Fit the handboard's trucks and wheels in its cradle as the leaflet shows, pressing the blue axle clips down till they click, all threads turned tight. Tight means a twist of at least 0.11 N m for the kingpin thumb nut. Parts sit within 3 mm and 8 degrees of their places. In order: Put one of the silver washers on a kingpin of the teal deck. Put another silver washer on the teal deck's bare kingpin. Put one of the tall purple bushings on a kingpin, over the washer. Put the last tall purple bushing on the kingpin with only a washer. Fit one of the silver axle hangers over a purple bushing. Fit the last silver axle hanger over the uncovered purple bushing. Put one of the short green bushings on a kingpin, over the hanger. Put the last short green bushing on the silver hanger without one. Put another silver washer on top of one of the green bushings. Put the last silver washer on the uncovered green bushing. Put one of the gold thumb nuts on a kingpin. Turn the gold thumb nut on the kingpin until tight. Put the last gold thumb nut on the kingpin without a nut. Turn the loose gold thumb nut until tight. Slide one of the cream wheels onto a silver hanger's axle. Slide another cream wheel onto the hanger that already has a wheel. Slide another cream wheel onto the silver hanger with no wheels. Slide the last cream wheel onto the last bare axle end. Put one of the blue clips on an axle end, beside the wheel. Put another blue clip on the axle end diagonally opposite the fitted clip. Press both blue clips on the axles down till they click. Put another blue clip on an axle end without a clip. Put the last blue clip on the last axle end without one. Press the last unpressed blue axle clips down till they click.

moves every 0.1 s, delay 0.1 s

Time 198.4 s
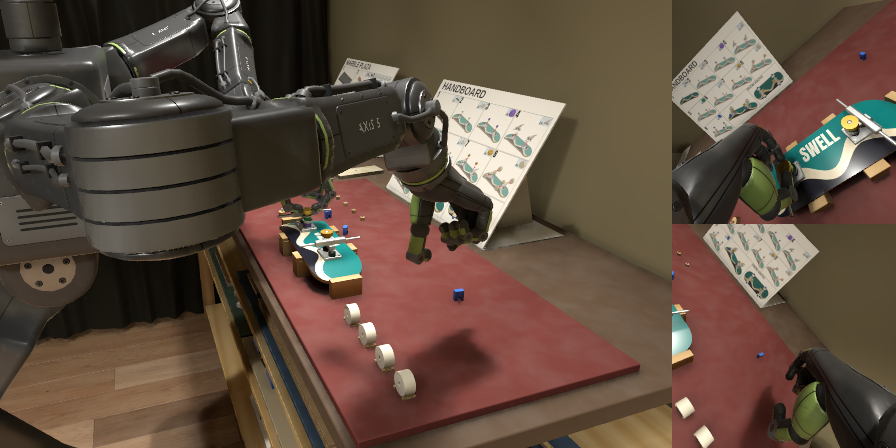C522 R534577407499600500577501564021t517521607i517572608m507543574r490540566l478539560e475525327 L487589486499600500401499486006t519468606i518438608m507456564r490459557l478458552e437506546

L499500501499549500500e470498523
L499501501499545500500t499494497m500499500r499499499l500500499
L499501501499534500500
L499501501499522500500e498481491
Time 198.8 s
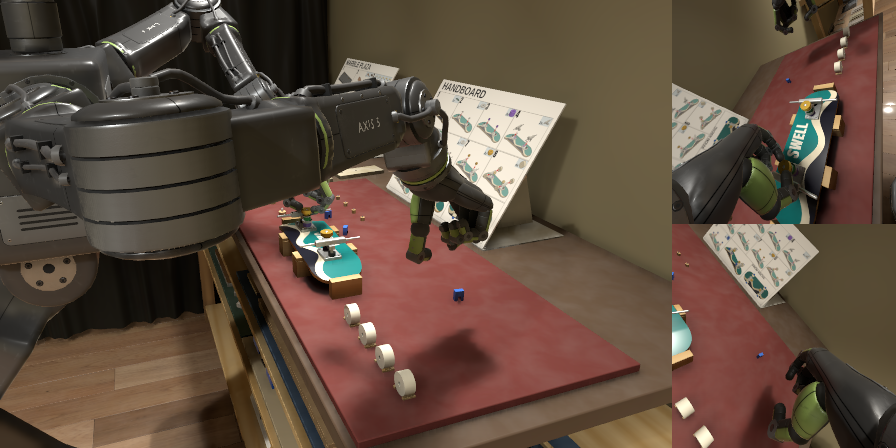C522 R534577407499600500577501564021t517521607i517572608m507543574r490540566l478539560e475525327 L487589486500600500415500552006t518468606i518438608m507455563r490458556l478458551e428503552

L498501501499516501500
L499500502500514501500
L500500502500514500500
L500500501500514500500
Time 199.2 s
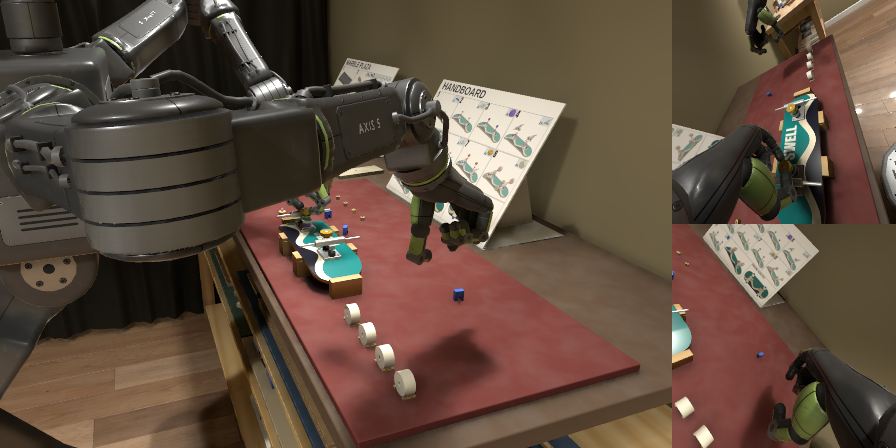C522 R534577407499600500577501564021t517521607i517572608m507543574r490540566l478539560e475525327 L487589486500600500428500570007t518468606i518438608m507455563r490458556l478458551e429495546

L500500501499514500500
L500500501499518500500e496547527
L500500501500527500500e499559525
L500500500500534500500e504561517
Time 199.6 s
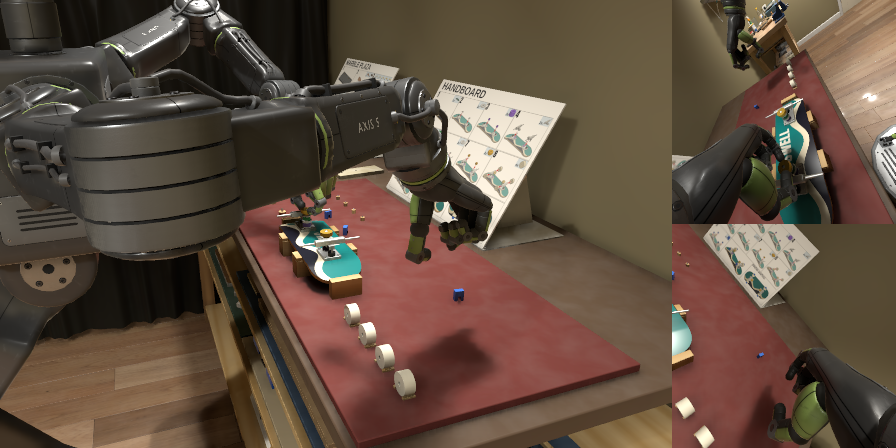C522 R534577407499600500577501564021t517521607i517572608m507543574r490540566l478539560e475525327 L487589486500600500455500589007t518468606i518438608m507455563r490458556l478458551e427513556

L500500500500538500500e511551505
L500500500500546500500
L500500500500554500500
L499500499499557500500e537516471
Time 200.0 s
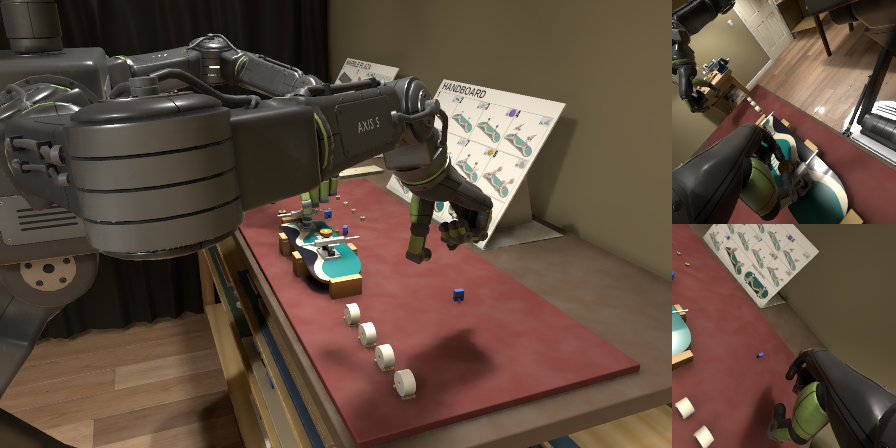C522 R534577407499600500577501564021t517521607i517572608m507543574r490540566l478539560e475525327 L487589486500600500513500599007t518468606i518438608m507455563r490458556l478458551e436530554

L499500499499554500500
L499500500500543501500
L499500500501530500500t499496499i501505498r500499500e521501477
L499500500501514500500t500499500i500501500r500499500
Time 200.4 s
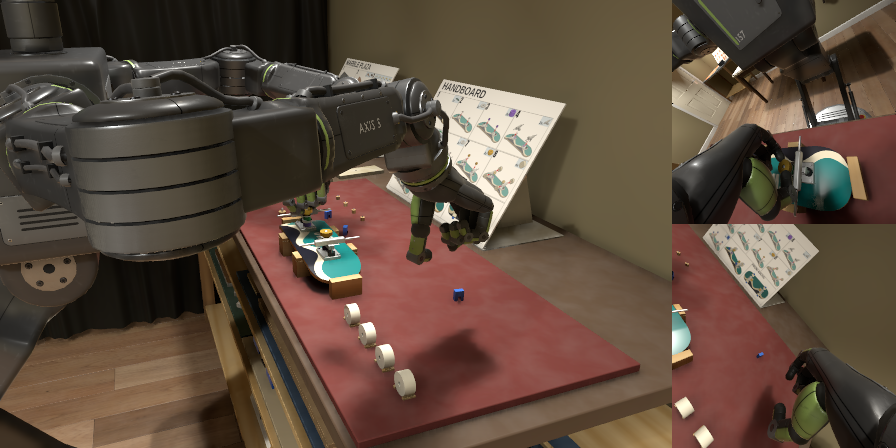C522 R534577407499600500577501564021t517521607i517572608m507543574r490540566l478539560e475525327 L487589485500600498570501572007t518468606i518438608m507455563r490458556l478458551e447532543

L499500500501499500500t500502500i500499500r500501500
L500499501500486500500t500504500i500497500r500501500
L500499501500474500500t500503500
L499499502500460500500e474495526
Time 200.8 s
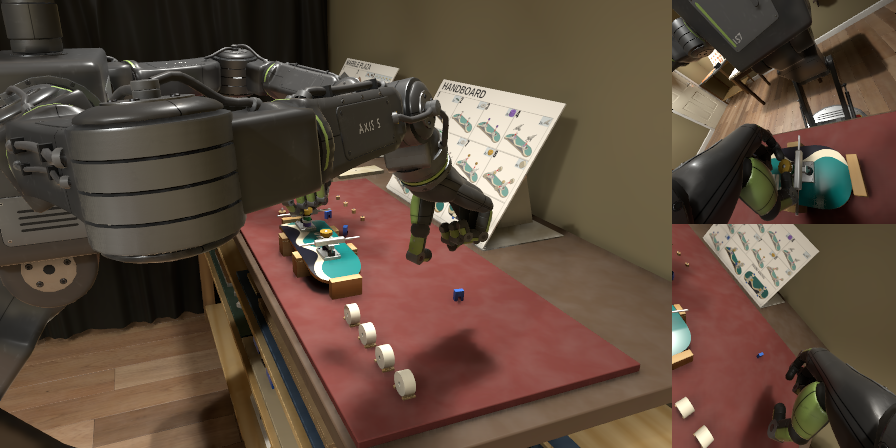C522 R534577407499600500577501564021t517521607i517572608m507543574r490540566l478539560e475525327 L488590485500600499550501586011t518471606i518435608m507455563r490458556l478458551e445533546

L498499502500449500500
L498498502500444500500m500501504r500500503l500501501e463484529
L499498501500446500500t499500501m500502507r500501504l501502505
L499498500500455499500m500502507r500501507l501501504e477473512
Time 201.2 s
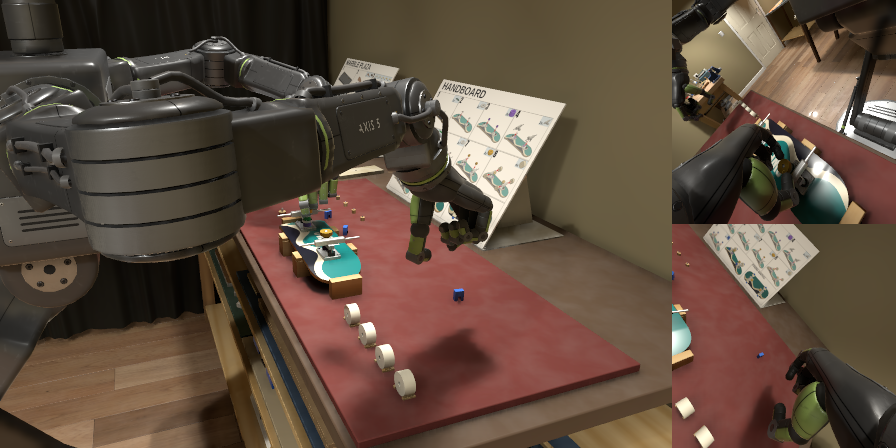C522 R534577407499600500577501564021t517521607i517572608m507543574r490540566l478539560e475526327 L487589486499600500474500597011t518472606i518435608m507457568r490459559l478460554e431526557

L499498500500463499500t499500500m500500506l501502504
L499499501500466499500m500500504r500500504l501502503e490468499
L498500501499469500500l501501503
L498498500499471500500m500500502r500500502e497482496
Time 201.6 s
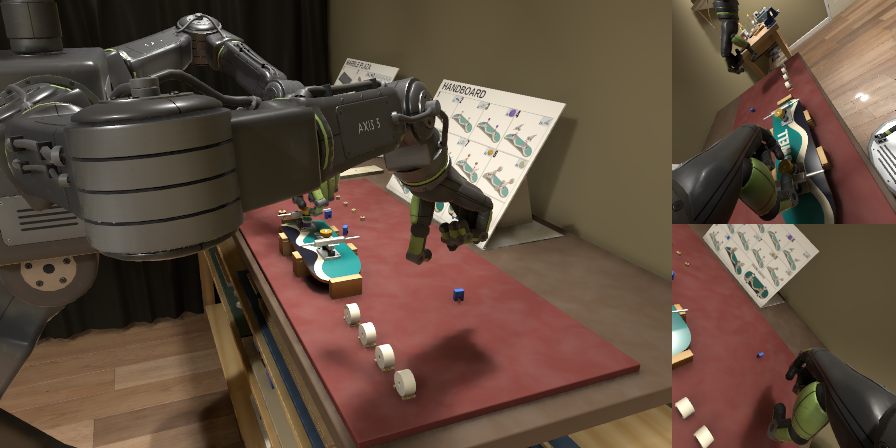C522 R534577407499600500577501564021t517521607i517572608m507543574r490540566l478539560e475525327 L487589486500600500432500574010t517471606i518435608m507457573r490460564l479462558e426514557

L498498500500473500500r500500502e499501501
L498499500500473500500l500500501e500516505
L499499501500468500500l500500501e504528505
L499499501500459500500e512534500
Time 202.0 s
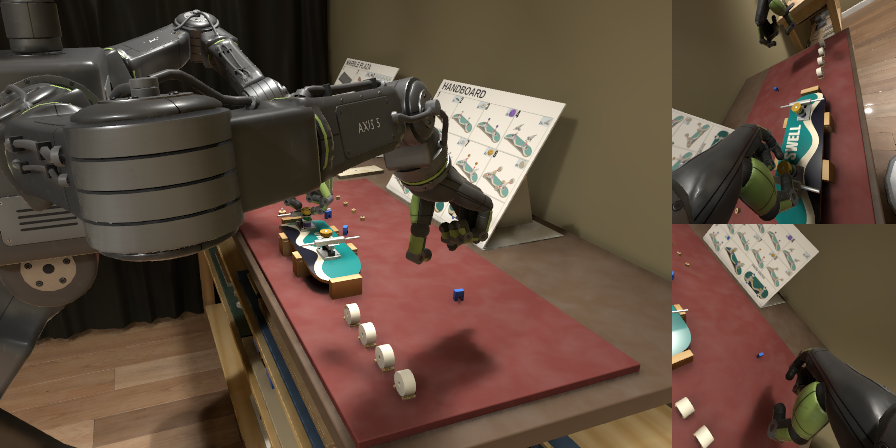C522 R534577407499600500577501564021t517521607i517572608m507543574r490540566l478539560e475525327 L487590486499600500407499537011t517471606i518435608m507457574r490460566l479461559e426519559

L500498501500452499500
L499499500500447499500
L499499499501445500500
L498499499501443500500e546497458
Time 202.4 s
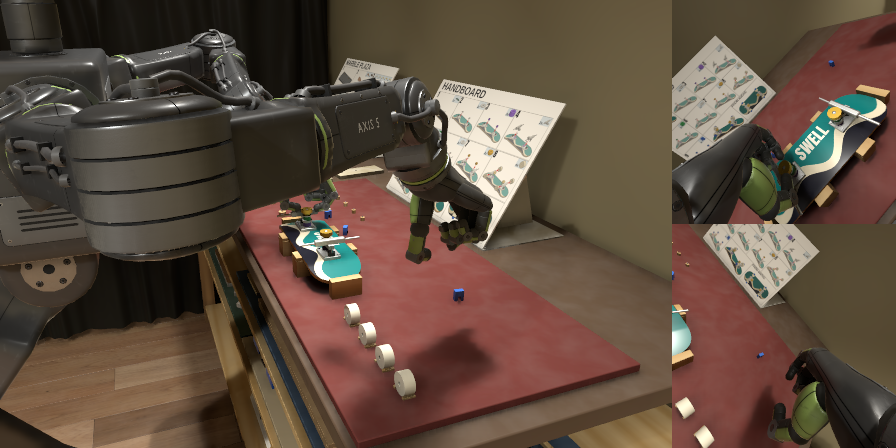C522 R534577407499600500577501564021t517521607i517572608m507543574r490540566l478539560e475525327 L487590486499600499408499461011t517471606i518435608m507457574r490460566l479461559e439526551

L498499499501443500500e542494455
L498500499501443501500e536480450
L498500500501443502500e528471450
L498499501501443501500e521477455
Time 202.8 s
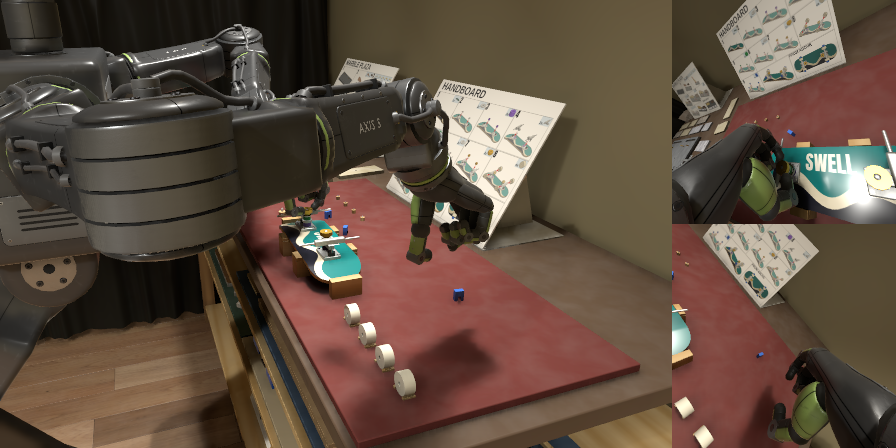C522 R534577407499600500577501564021t517521607i517572608m507543574r490540566l478539560e475525327 L486590486500600499457499410011t517471606i518435608m507457574r490460566l479461559e454519532

L497499500501446501500t500495500i500505500e514482464
L498499500501456501500e509482470
L499498500500469500500i500503499e505487479
L499498500500485500500t500502500
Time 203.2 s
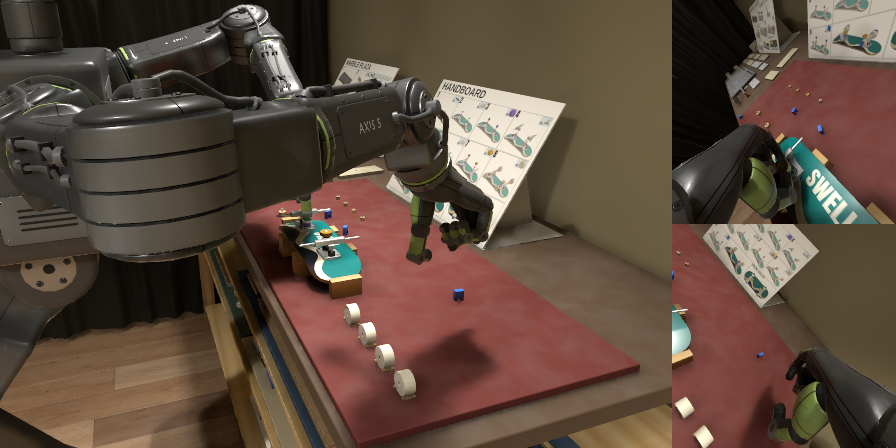C522 R534577407499600500577501564021t517521607i517572608m507543574r490540566l478539560e475525327 L486590485500600499521500402006t517468607i518437609m507457574r490460566l479461559e458512520

Lt501499498i501505497m500500499r500500499l500499499
Lt501496498i501507497m500500497r500500497l501500498
Lt501495498i501507497l501500497
L499499500500504500500t500498499i501504498m500500497r500500497l501500497
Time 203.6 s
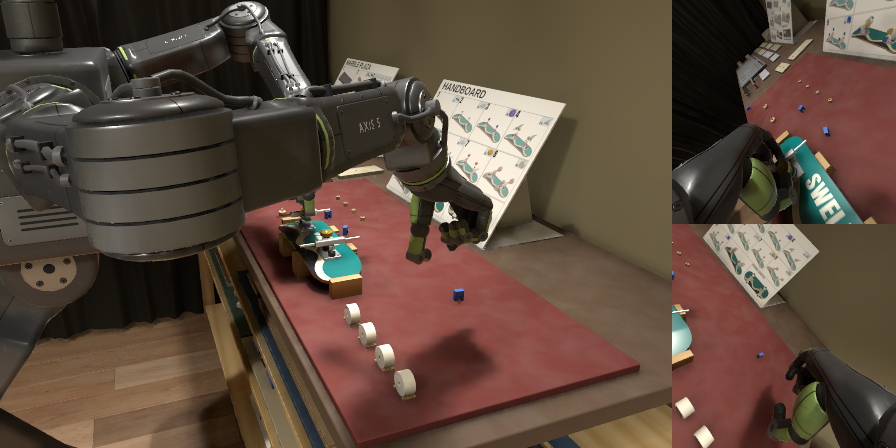C522 R534577407499600500577501564021t517521607i517572608m507543574r490540566l478539560e475525327 L486589485499600500524500403006t518469606i518438608m507457572r490460563l479461557e458512519

L499500501500514500500m500500497r500500497
L499500501499527500500m500500497r500500497l500500498
L498500502500541500500m500500497r500500497l500500498
L499500502500552500500m500500497l500499498e486487519
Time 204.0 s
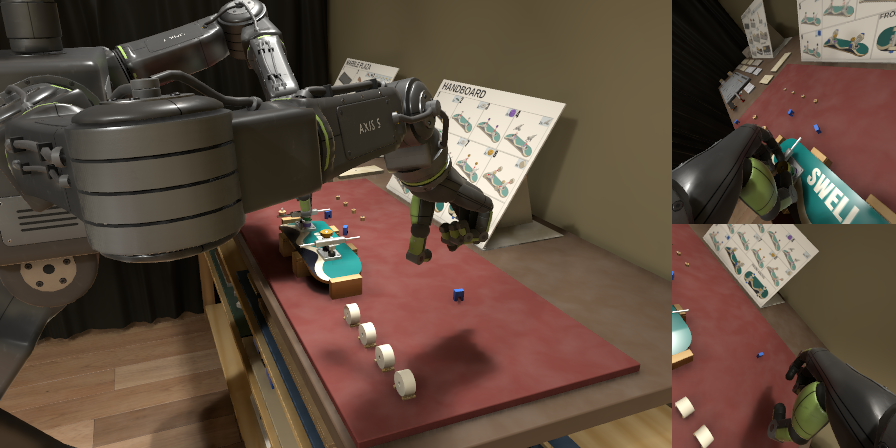C522 R534577407499600500577501564021t517521607i517572608m507543574r490540566l478539560e475525327 L486590485499600500477499403006t518469606i518438608m507457568r490460560l479461554e456509523

L499500503500556500500t499497499i500505498m500500497r500499497
L499500503500556500500i501506498m500500497l500499498e476489534
L499500502500556500500t499496498i501506497r500499498
L499500502500557500500t499495498i501507497m500499498r500499498l500499499e466498542
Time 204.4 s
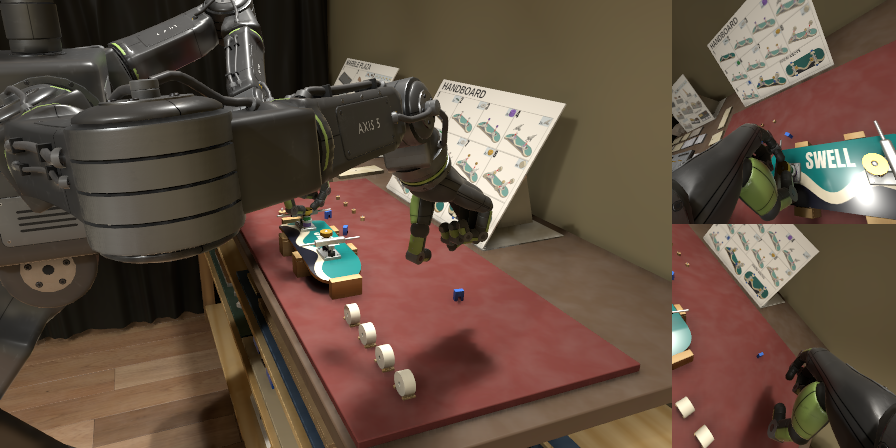C522 R534577407499600500577501564021t517521607i517572608m507543574r490540566l478539560e475525327 L487590486499600500412499452006t518469606i518438608m507457564r490459557l479460552e446505536

L499500502500556500500l500499499
L499500502499555500500r499499499e462501536
L500500502499550500500m500499499r499499499
L499501502499546500500e479490511
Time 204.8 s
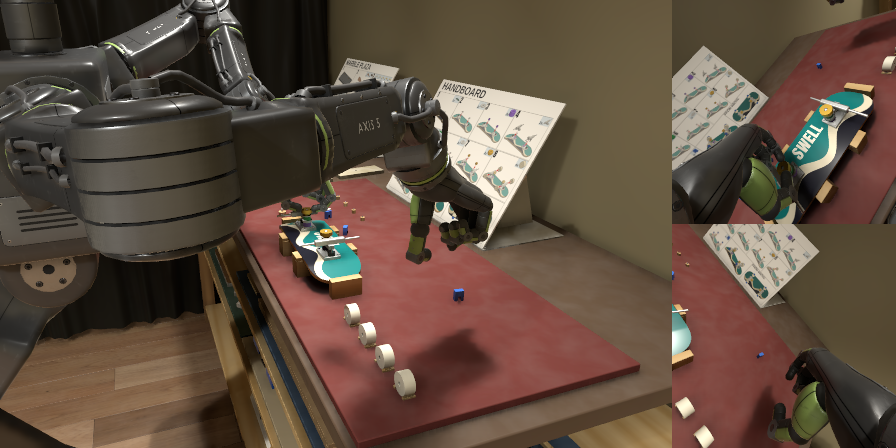C522 R534577407499600500577501564021t517521607i517572608m507543574r490540566l478539560e475525327 L487589486499600500402499520006t518469606i518438608m507455563r490458556l478459551e431504550

L500500502499536499500
L500500502499524499500
L499501502500517500500
L499501502500514501500
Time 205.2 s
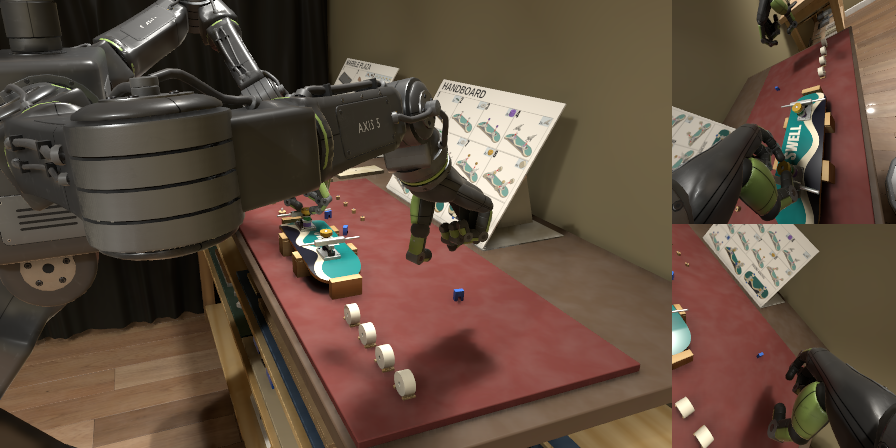C522 R534577407499600500577501564021t517521607i517572608m507543574r490540566l478539560e475525327 L487589486500600500419500558007t518468606i518438608m507455563r489457556l478459551e428498549

L500500502500514500500e503488489
L501500502500514500500
L501500502499514500500
L501500501499515500500e496540526
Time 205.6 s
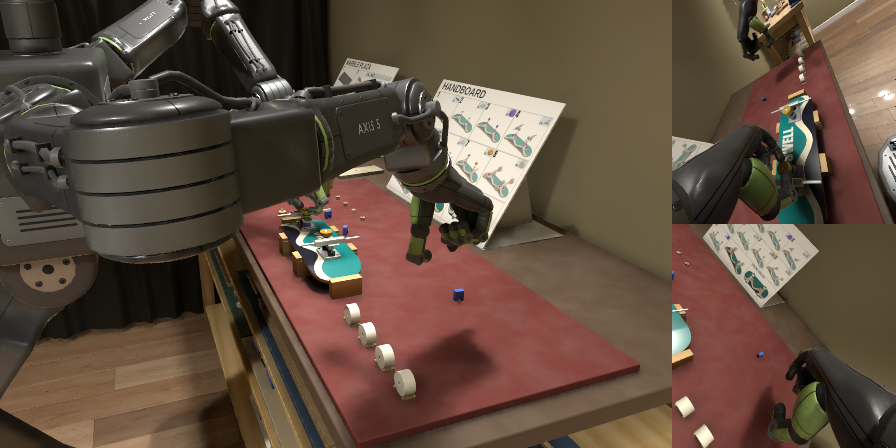C522 R534577407499600500577501564021t517521607i517572608m507543574r490540566l478539560e475525327 L487589486500600500435500576007t519469606i518438608m507455563r489457556l478459551e428500550

L501500501500522500500e498552525
L501500501500530500500e501560521
L501500501499535500500e507560511
L501500501499543500500e517551498
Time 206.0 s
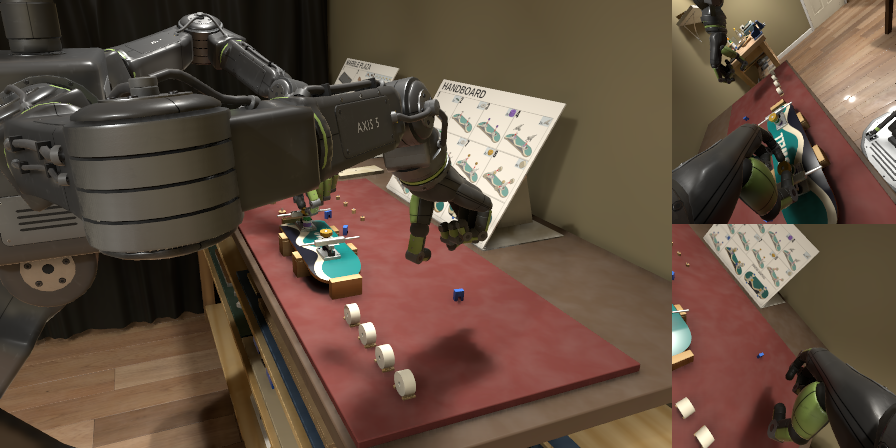C522 R534577407499600500577501564021t517521607i517572608m507543574r490540566l478539560e475525327 L487589486501600501468500595007t519469606i518439608m507455563r489457556l478459551e428522558

L501500500499551501500
L501500500499555501500
L501500500499556501500e538509467
L501500499499548501500
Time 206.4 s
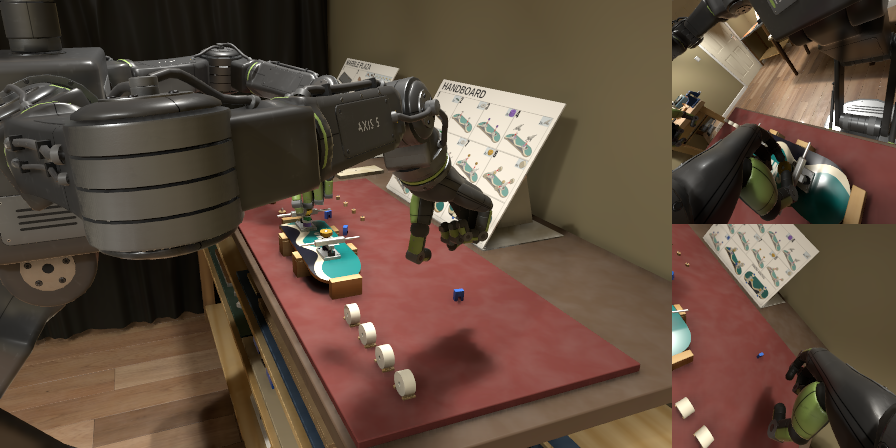C522 R534577407499600500577501564021t517521607i517572608m507543574r490540566l478539560e475525327 L487589486501600499545501589007t519468606i518438608m507455563r489457556l478459551e442532549

L500500499500536500500t497496499i501506497
L500500500500520500500t499498499i501503499
L500500500500505501500t500501500i500499500
L500499501500491501500t501503500i500497500
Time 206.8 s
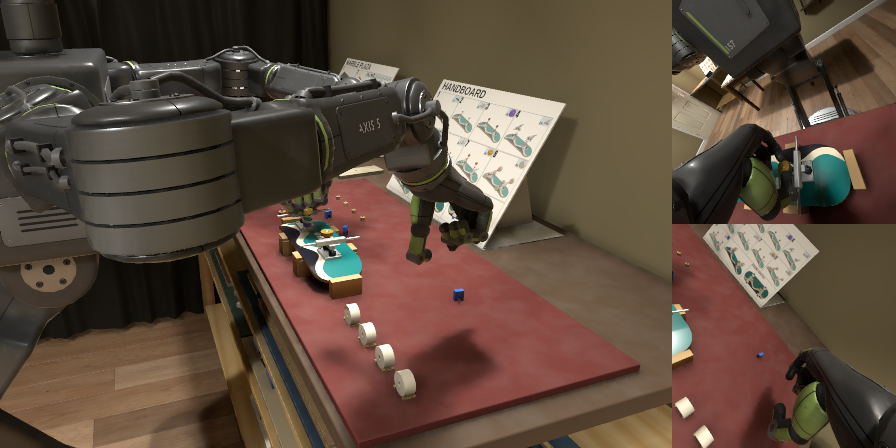C522 R534577407499600500577501564021t517521607i517572608m507543574r490540566l478539560e475525327 L487590485500600499571501571007t519469606i518437608m507455563r489457556l478459551e448533543

L500499501500479500500t500504501i499497500
L499499501500465500500t500502500e479495522
L498498502500452500500
L498498502500444500500i500499500m500500501r500500501l500500501e463488531
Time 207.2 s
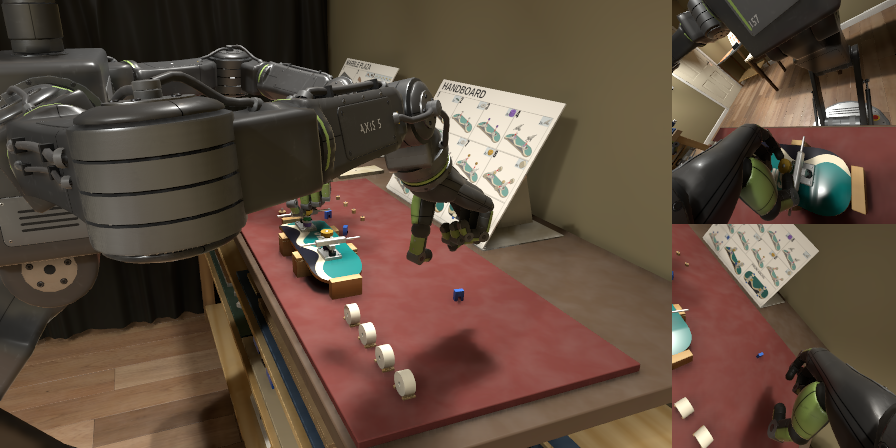C522 R534577407499600500577501564021t517521607i517572608m507543574r490540566l478539560e475525327 L488590486500600500521500598012t519472606i517435608m507455563r489457556l478459551e439532551

L498499502500443500500
L499498501499451500500m500501503r500501502l500500501e473475516
L499498500499461499500t499500500m500501505r500502503l501502503
L499499500500465499500m500500506r501503504l500501503
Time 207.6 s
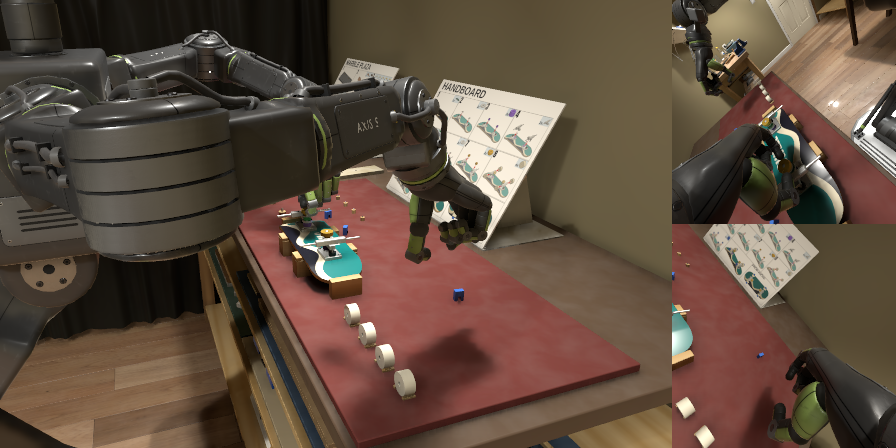C522 R534577407499600500577501564021t517521607i517572608m507543574r490540566l478539560e475525327 L488590486500600500455500589011t518471606i517434608m507456567r490459559l478460553e427522559

L498499500499467500500m500500506r500501506l501502505
L498498500499469500500m500501505e495481498
L497499500500471500500t499500500m500501504r500499503l501501504e498496500
L498499500500471500500r500500502e500514504
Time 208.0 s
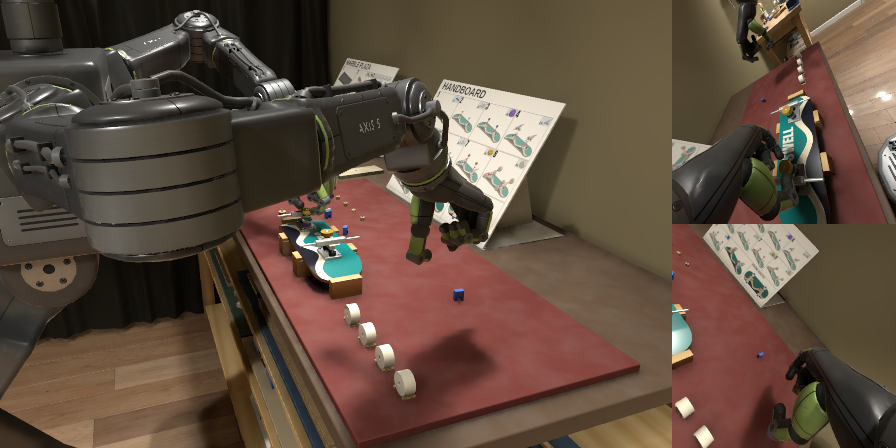C522 R534577407499600500577501564021t517521607i517572608m507543574r490540566l478539560e475525327 L487589486500600500421500561011t518471606i517434608m507457573r490460564l479461558e425516558

L499499501500467500500r500500502e503524505
L500499501500460500500
L500499501500455499500
L499498500500450499500
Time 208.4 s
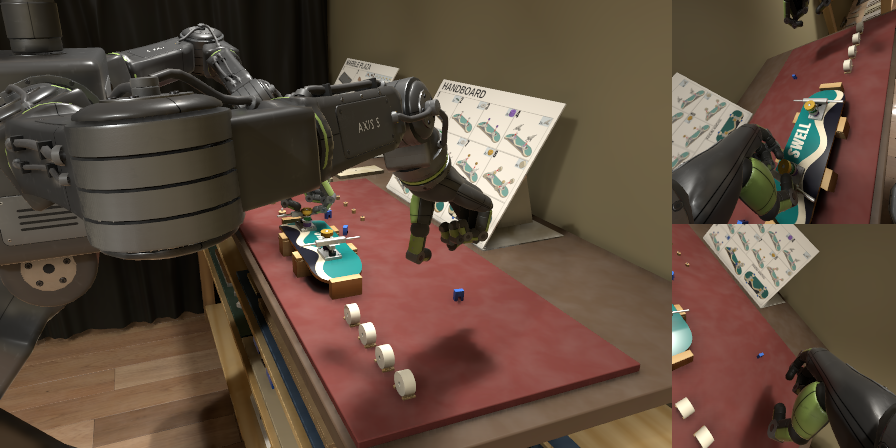C522 R534577407499600500577501564021t517521607i517572608m507543574r490540566l478539560e475525327 L487590486499600500401499514011t517471606i517434608m507457574r490460566l479461559e430523557

L498499499500445500500e542502468
L499499499500443500500
L499499500501443500500e542501457
L497500499501443501500e538487450
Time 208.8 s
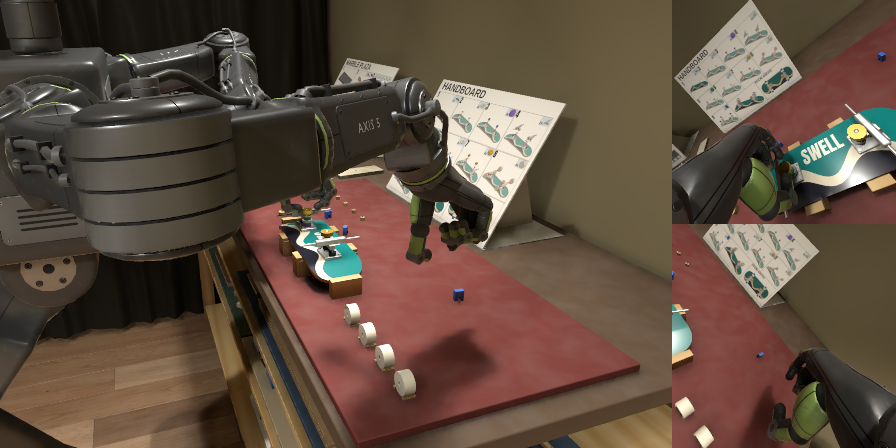C522 R534577407499600500577501564021t517521607i517572608m507543574r490540566l478539560e475525327 L487590486500600498422499437011t517471606i517434608m507457574r490460566l479461559e447525543

L497500499501444502500e529467448
L498499500501443501500e522472453
L498498501501445501500t500495501i500505500e515483462
L498498500501454501500e510491474
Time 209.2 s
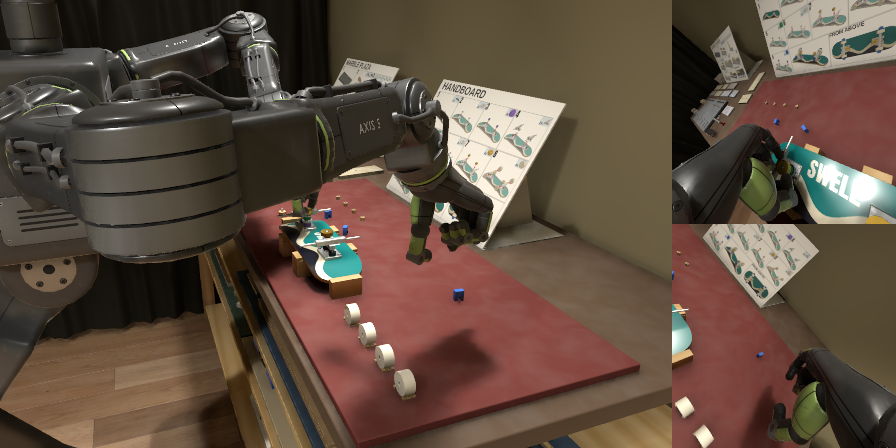C522 R534577407499600500577501564021t517521607i517572608m507543574r490540566l478539560e475525327 L486590485500600499502499400008t517469607i518436608m507457574r490460566l479461559e457515525

L499499500500467501500t500496500i501506500e506490479
L499499500500483501500t500502499i500501499
L499499500500494500500t501500498i501504497m500500499r500500499
Lt501496497i501506496m500500497r500500497l500500498
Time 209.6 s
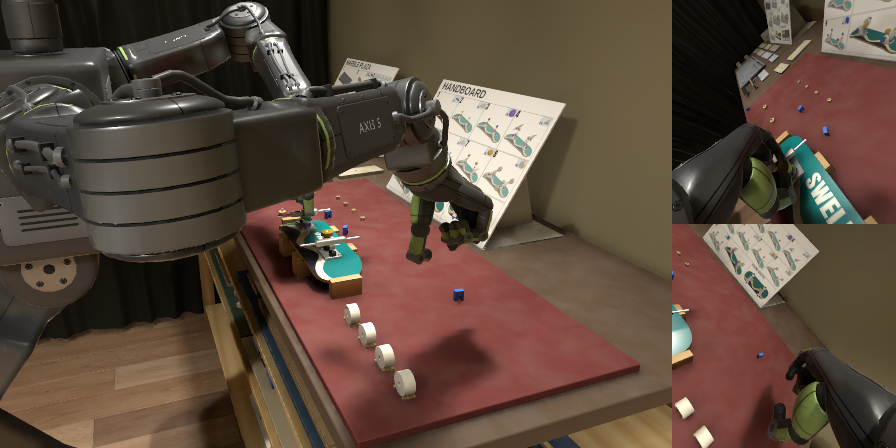C522 R534577407499600500577501564021t517521607i517572608m507543574r490540566l478539560e475525327 L486589485499600499525500403007t517469606i518438608m507457574r490460566l479461559e458512520

Lt501494498i501507497l501500497
L499499501500502500500m500500497r500500497
L499499501500512500500t501494498i502508497m500500497r500500497l501499497
L499500501500524500500m500500497e496492504
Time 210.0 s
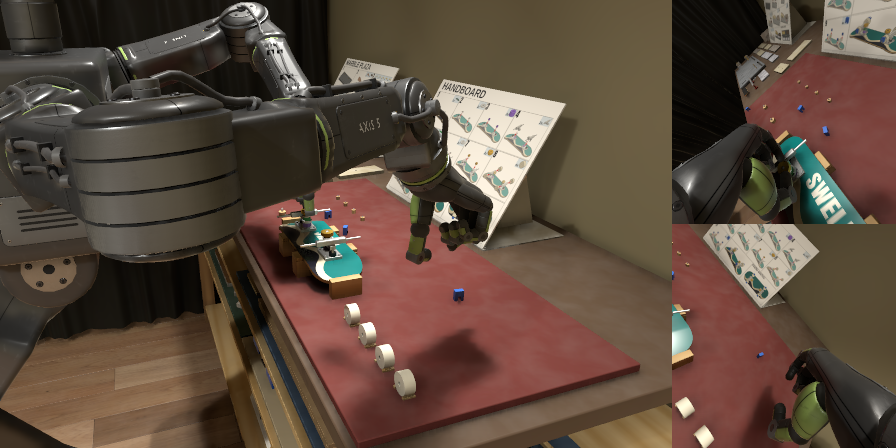C522 R534577407499600500577501564021t517521607i517572608m507543574r490540566l478539560e475525327 L486589485499600499518499402006t518469606i518438608m507456570r490460562l479461556e458512520

L499500502500539500500t500493497m500500497r500500497l500500498
L499500502500551500500m500500497r500499497l500500498
L499500502500556500500e482488526
L499500502500556500500m500500497r500499498l500499498
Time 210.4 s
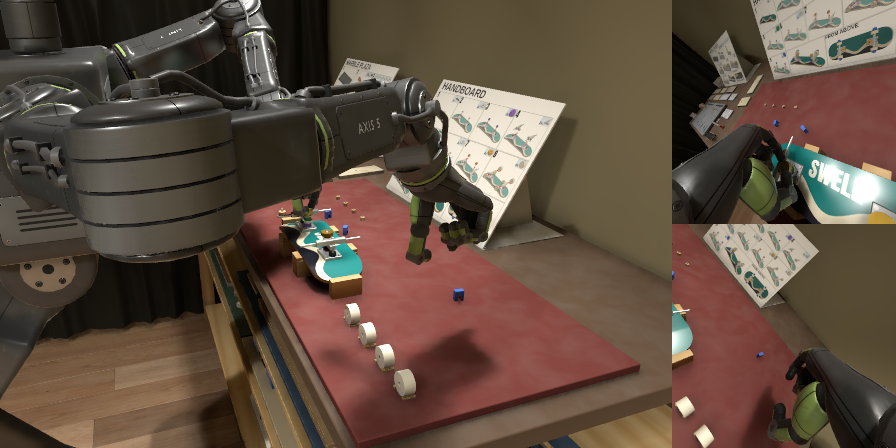C522 R534577407499600500577501564021t517521607i517572608m507543574r490540566l478539560e475525327 L486589486499600500442499419006t518468606i519438608m507456566r490459558l479460553e452506527

L499500502500555500500e473493537
L499501502500556500500
L499501502499557500500m500499499r500499499l500499499e462500543
L499501502499555500500
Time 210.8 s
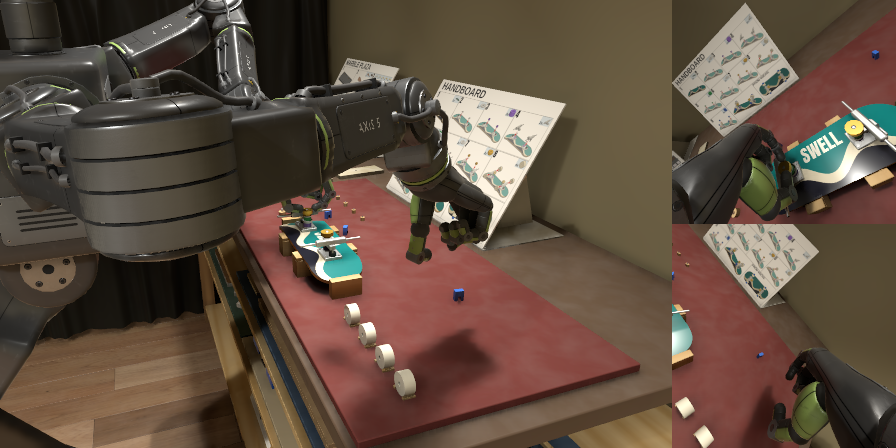C522 R534577407499600500577501564021t517521607i517572608m507543574r490540566l478539560e475525327 L487589486499600500401499488006t519468606i519438608m507456563r490458557l478459552e439505544

L499501502500551500500e467498528
L499501502500547500500m500499499r499499499
L499501502499538500500
L499501502499526500500
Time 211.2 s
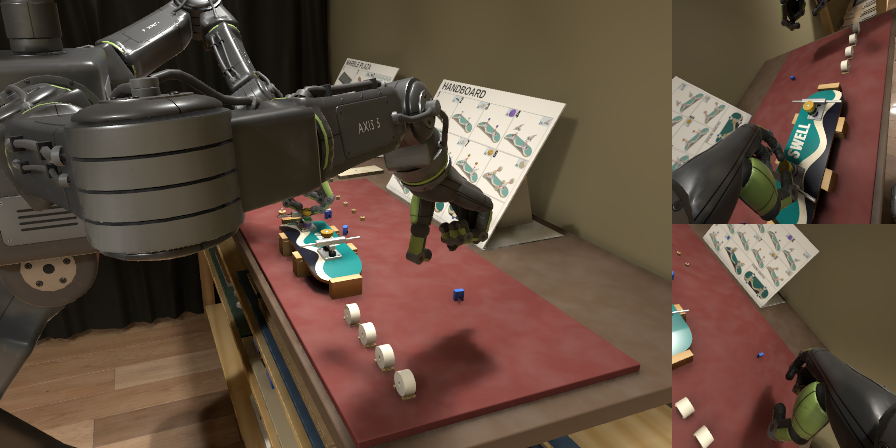C522 R534577407499600500577501564021t517521607i517572608m507543574r490540566l478539560e475525327 L487589486500600500411500545006t519468606i519438608m507455563r490458556l478459551e428502551

L499501502499517500500e501482488
L498501502500514501500
L499501502500513501500e504484486
L500501502500512500500
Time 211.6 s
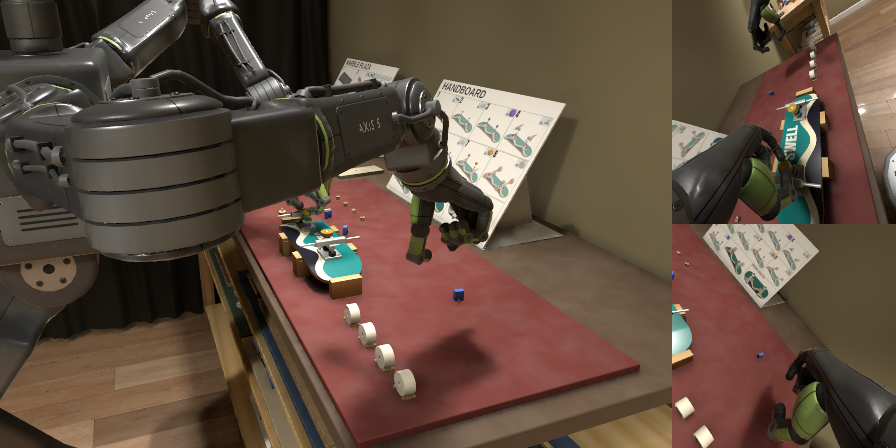C522 R534577407499600500577501564021t517521607i517572608m507543574r490540566l478539560e475525327 L487589486500600500424500565006t518468606i519438608m507455562r490457556l478459551e429494545

L500501502499513500500
L500501501499513500500
L501501501500517500500e497543525
L501501501500526500500e499555524
